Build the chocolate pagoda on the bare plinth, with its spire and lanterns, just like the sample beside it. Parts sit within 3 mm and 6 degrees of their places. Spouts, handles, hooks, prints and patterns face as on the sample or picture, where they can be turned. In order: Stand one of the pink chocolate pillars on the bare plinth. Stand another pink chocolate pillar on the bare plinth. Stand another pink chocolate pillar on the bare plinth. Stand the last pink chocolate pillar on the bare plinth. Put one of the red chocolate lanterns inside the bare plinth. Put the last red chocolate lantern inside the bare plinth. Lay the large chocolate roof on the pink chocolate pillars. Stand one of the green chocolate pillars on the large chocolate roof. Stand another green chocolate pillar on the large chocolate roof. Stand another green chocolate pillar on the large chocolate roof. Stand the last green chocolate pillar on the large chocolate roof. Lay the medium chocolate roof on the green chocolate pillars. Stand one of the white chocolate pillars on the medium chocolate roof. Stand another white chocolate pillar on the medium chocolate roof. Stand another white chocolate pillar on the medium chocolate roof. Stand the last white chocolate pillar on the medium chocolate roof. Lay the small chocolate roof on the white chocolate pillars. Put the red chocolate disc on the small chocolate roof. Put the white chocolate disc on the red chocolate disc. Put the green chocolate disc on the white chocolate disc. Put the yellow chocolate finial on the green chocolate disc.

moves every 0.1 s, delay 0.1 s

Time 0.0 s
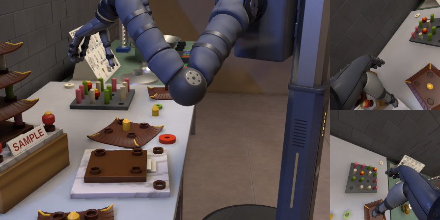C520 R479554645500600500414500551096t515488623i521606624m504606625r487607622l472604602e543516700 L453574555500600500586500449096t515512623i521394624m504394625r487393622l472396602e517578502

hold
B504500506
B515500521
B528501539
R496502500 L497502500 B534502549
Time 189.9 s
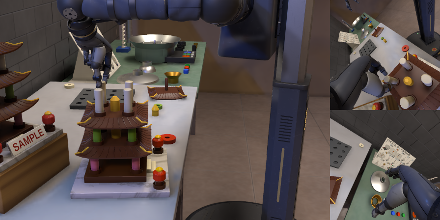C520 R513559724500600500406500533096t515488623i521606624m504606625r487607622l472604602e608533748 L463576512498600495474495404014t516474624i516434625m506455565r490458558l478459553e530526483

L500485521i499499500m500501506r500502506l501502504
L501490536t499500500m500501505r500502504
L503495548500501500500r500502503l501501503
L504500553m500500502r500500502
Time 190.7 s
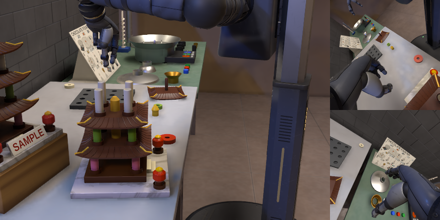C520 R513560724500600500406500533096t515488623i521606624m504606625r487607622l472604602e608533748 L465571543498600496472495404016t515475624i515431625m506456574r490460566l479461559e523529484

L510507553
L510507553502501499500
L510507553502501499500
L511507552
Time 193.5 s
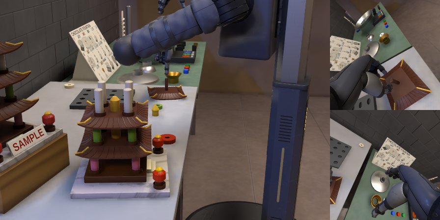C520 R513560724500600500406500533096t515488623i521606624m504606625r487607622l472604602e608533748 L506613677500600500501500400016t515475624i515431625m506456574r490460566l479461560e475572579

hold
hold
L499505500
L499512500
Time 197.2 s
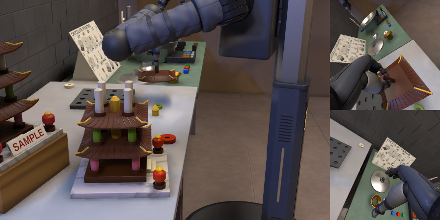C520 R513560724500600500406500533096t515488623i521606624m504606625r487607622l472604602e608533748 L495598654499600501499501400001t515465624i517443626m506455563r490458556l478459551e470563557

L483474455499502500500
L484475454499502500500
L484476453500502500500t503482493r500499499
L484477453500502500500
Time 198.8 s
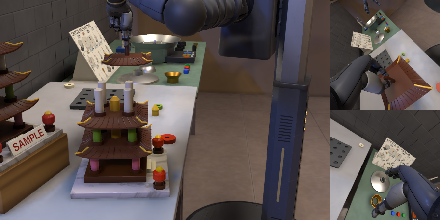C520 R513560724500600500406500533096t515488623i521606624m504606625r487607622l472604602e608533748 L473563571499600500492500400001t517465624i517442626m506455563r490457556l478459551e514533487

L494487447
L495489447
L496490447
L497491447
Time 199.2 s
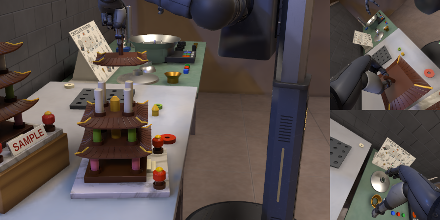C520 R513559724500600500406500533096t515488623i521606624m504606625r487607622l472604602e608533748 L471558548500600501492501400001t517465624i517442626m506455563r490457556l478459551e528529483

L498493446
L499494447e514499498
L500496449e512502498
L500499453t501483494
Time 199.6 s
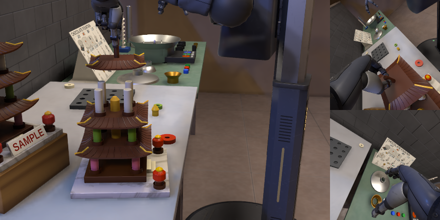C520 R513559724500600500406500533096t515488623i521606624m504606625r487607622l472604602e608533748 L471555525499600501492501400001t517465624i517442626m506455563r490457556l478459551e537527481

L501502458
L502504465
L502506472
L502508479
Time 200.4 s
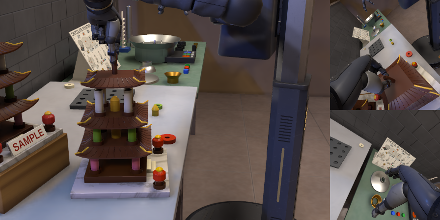C520 R513559724500600500406500533096t515488623i521606624m504606625r487607622l472604602e608533748 L472560503500600500492500400001t516465624i517442626m506455563r490457556l478459551e542527481

hold
hold
hold
L499501498504500500500
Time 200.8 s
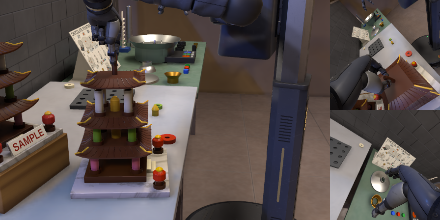C520 R513559724500600500406500533096t515488623i521606624m504606625r487607622l472604602e608533748 L472560503500600499492499400001t516465624i517442626m506455563r490457556l478459551e542527481

L498502497508501499500
L498504497507501499500
L498506499
L500507500501500500500
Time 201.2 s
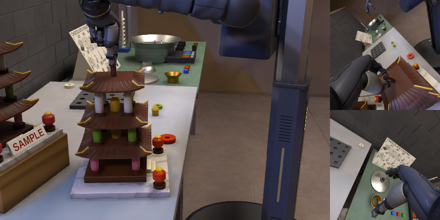C520 R513559723500600500406500533096t515488623i521606624m504606625r487607622l472604602e608533748 L471562502501600508491508401001t516465624i517442626m506455563r490457556l478459551e541527481

L500506501
L500505500
L500504500
L500503500
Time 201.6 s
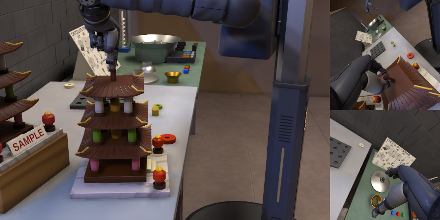C520 R513559724500600500406500533096t515488623i521606624m504606625r487607622l472604602e608533748 L471564502501600508491508401001t516465624i517442626m506455563r490457556l478459551e541527481

hold
hold
hold
L500497500
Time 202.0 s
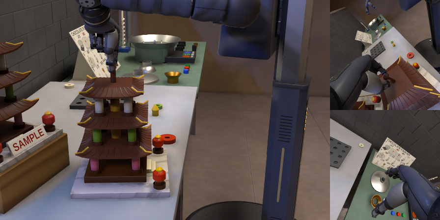C520 R513560724500600500406500533096t515488623i521606624m504606625r487607622l472604602e608533748 L471565502501600508491508401001t516465624i517442626m506455563r490457556l478459551e541527481

L500496500
L501496499502500500500
L502496498503501500500
L501498499
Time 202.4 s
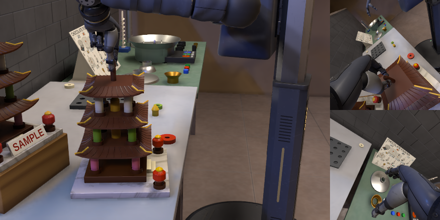C520 R513560724500600500406500533096t515488623i521606624m504606625r487607622l472604602e608533748 L471564502501600510491510401001t516465624i517442626m506455563r490457556l478459551e541527481

L500501500
L500503500
L500503500
hold
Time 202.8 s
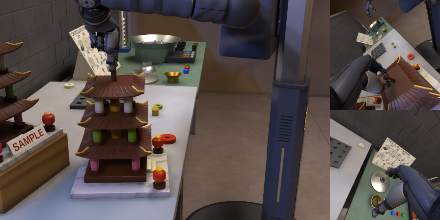C520 R513560724500600500406500533096t515488623i521606624m504606625r487607622l472604602e608533748 L471564502501599511490511401001t516465624i517442626m506455563r490457556l478459551e541528481

hold
hold
Lt501492498i500509497
Lt499500500i500501500
Lt500501500i500498500
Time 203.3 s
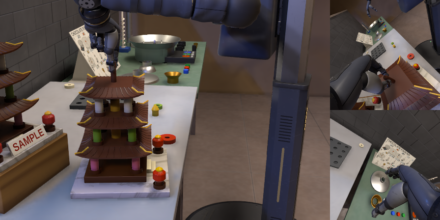C520 R513559724500600500406500533096t515488623i521606624m504606625r487607622l472604602e608533748 L471564502501599511490511401001t516465624i517442626m506455563r490457556l478459551e541528481

Lt500502500i500497500
Lt500503500i500497500
Lt500506500i500494500m500500502r500501502l500501502
Lt499504500i499496500m500502506r501503503l501503503
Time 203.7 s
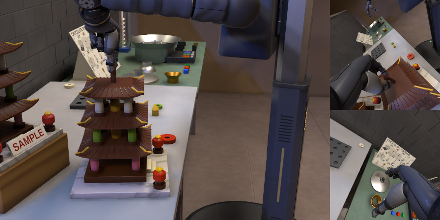C520 R513559724500600500406500533096t515488623i521606624m504606625r487607622l472604602e608533748 L471564502501599511490511401006t516468624i517439626m506455563r490457556l478459551e541528481

Li499497499m500501504r500502506l501502505
Lm500499505r500501504
Lm500499504
L500498500i499500500r500500502l500500502
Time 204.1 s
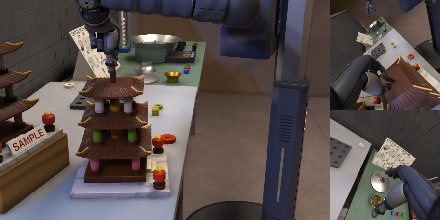C520 R513559724500600500406500533096t515488623i521606624m504606625r487607622l472604602e608533748 L471564502501599511490511401011t515471624i516435625m506456568r490460561l479461556e541528481

L501493500r500500502
L501487500m500500502r500500502l500500502
L500483500r500500502
L500481500500498500500r500500502l501500502
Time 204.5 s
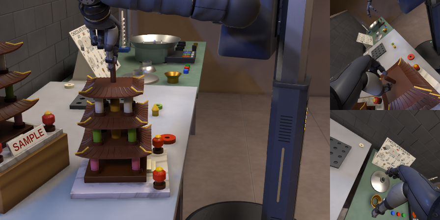C520 R513559724500600500406500533096t515488623i521606624m504606625r487607622l472604602e608533748 L471562502501599511491511401012t515472624i515434625m507456571r490460563l478461558e541527481

L500479500500494500500m500500501r500500502
L500480500500492499500m500501501
L501484501500494499500
L501490500500496500500m500501501
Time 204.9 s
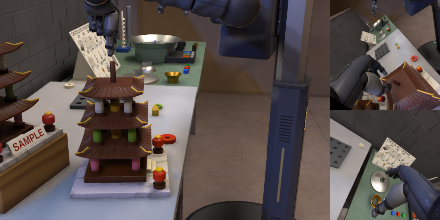C520 R513560724500600500406500533096t515488623i521606624m504606625r487607622l472604602e608533748 L471554502500599511496511401012t515472624i515434625m507456573r490460565l479461560e541527481

L500496500
hold
hold
B500500503
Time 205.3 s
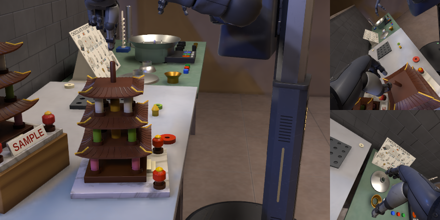C520 R513559724500600500406500533096t515488623i521606624m504606625r487607622l472604602e608533748 L471551502500599511501511401011t515472624i515434625m507457574r490460566l479461560e542527481

B500500511
B500500523
L501500499 B500500536
R499499499 L501500498 B500500548
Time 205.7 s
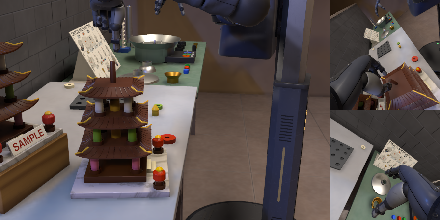C520 R508560721500600500404500529096t515488623i521606624m504606625r487607622l472604602e603533748 L476550498499599511505511401011t515472624i515434625m507457574r490460566l479461560e546527480

B500500557
R499500499 B500500565
B499500571
L501500499 B499500576
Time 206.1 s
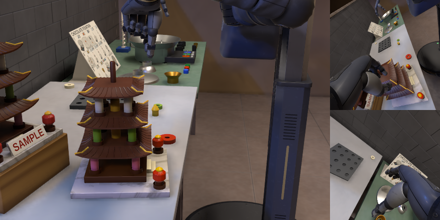C520 R489559705500600500401500511096t515488623i521606624m504606625r487607622l472604602e580532750 L497551480498599510523511403011t515472624i515434625m507457574r490460566l479461560e567527475

B499500578
B500500579
B499500577
R500500500 B499500574
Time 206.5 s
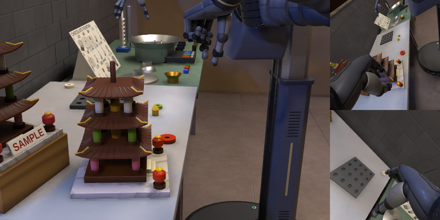C520 R469559680500600500401500488096t515488623i521606624m504606625r487607622l472604602e548532745 L530551463495599510545511411011t515472624i515434625m507457574r490460566l479461560e598527475

B499500569
B499500562
B499500552
L499499501 B499500541
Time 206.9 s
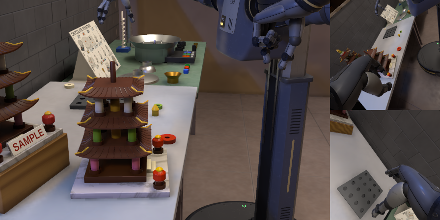C520 R458559656500600500405500469096t515488623i521606624m504606625r487607622l472604602e520532734 L560551455493599509561511422011t515472624i515434625m507457574r490460566l479461560e626527481

B500501530
R500500502 L498500501 B500501518
hold
L498500501
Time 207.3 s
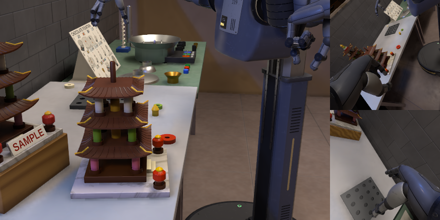C520 R454559646500600500408500461096t515488623i521606624m504606625r487607622l472604602e508532728 L571551454493599508567511427011t515472624i515434625m507457574r490460566l479461560e638527485

R500500501
hold
hold
hold
L496502505t500506500i500494500 B500500500
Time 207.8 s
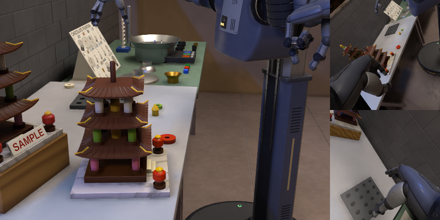C520 R454559647500600500408500462096t515488623i521606624m504606625r487607622l472604602e509533728 L571550454493599508567511427011t515472624i515434625m507457574r490460566l479461560e637527485

L492505511t500514500i500486500
L487510519t500521500i500480500
L482514527
L477517534
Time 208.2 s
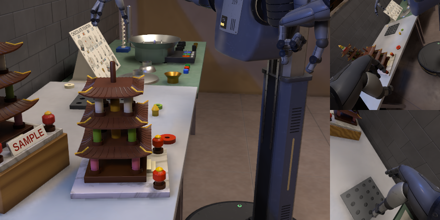C520 R454559647500600500408500462096t515488623i521606624m504606625r487607622l472604602e509533728 L567553458493599508567510426030t515484625i515421626m507457574r490460566l479461560e639527486

L474520538
L473521540
L473522540
L473522540501500500500
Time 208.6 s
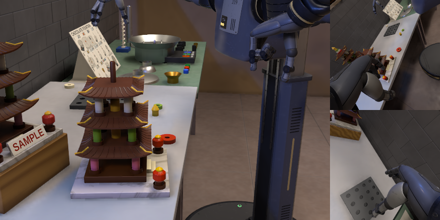C520 R454559647500600500408500462096t515488623i521606624m504606625r487607622l472604602e509533728 L557561474493599508567510426043t515494625i515414625m507457574r490460566l479461560e641527488

L473522540501500499500
L473523540502499498500
L473523540502499497500
L473523540502499496500
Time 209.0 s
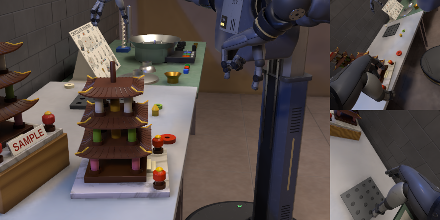C520 R454559647500600500408500462096t515488623i521606624m504606625r487607622l472604602e509533728 L545571491495599509567510427043t515494625i515414625m507457574r490460566l479461560e637526485

L473524540503498496500
L474524540503498496500
L474524539503498495500
L474525539503498495500
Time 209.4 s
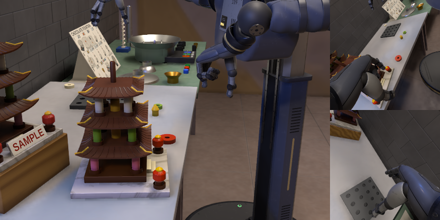C520 R454559647500600500408500462096t515488623i521606624m504606625r487607622l472604602e509533728 L534581508502599513570508429043t515494625i515414625m507457574r490460566l479461560e626529477

L475526539503498495500
L475526539503499495500
L475526538503498495500
L476528538503498495500
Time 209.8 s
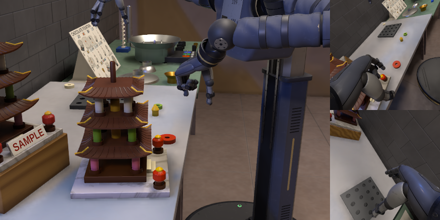C520 R454559647500600500408500462096t515488623i521606624m504606625r487607622l472604602e509533728 L523592525510598517572505430043t515494625i515414625m507457574r490460566l479461560e607537470

L477529538503498495500e452524497
L478531537503498495500
L478532535503498496500
L480534533503498496500
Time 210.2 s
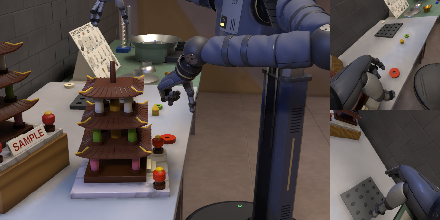C520 R454559647500600500408500462096t515488623i521606624m504606625r487607622l472604602e509533728 L513604541517596522574502433043t515494625i515414625m507457574r490460566l479461560e586548468

L483534529502499497500
L487532522501499498500
L492529515501499498500
L495522508
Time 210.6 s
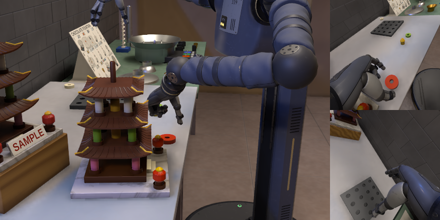C520 R454560647500600500408500462096t515488623i521606624m504606625r487607622l472604602e509533728 L506619554522594526575500434043t515494625i515414625m507457574r490460566l479461560e571559472

L498516503
L500508501
hold
hold
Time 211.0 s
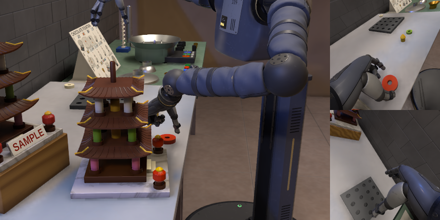C520 R454559647500600500408500462096t515488623i521606624m504606625r487607622l472604602e509533728 L505626556523594527575500434043t515494625i515414625m507457574r490460566l479461560e568564474

hold
hold
L499505499
L500510499
L500515500500500499500e497503502
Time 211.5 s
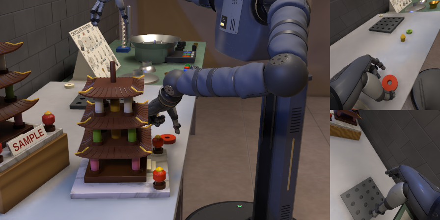C520 R454559647500600500408500462096t515488623i521606624m504606625r487607622l472604602e509533728 L505626556523594527575500434043t515494625i515414625m507457574r490460566l479461560e568564475

L500517500
L500515500
L501512500
L500506500
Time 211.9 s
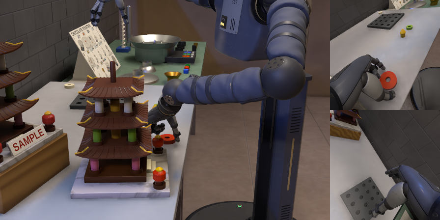C520 R454559647500600500408500462096t515488623i521606624m504606625r487607622l472604602e509532728 L505633556524593527575500434043t515494625i515414625m507457574r490460566l479461560e567566476

hold
hold
L500500500t500495500i500505500
hold
Li500505500
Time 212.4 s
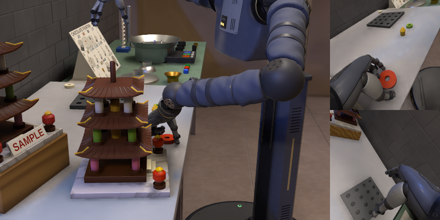C520 R454559647500600500408500462096t515488623i521606624m504606625r487607622l472604602e509532728 L505635556524593527575500434041t515492625i515416625m507457574r490460566l479461560e567567476

Lt500496500i500505500
Li500505500
Lt500496500i500505500
Lt500496500i500505500
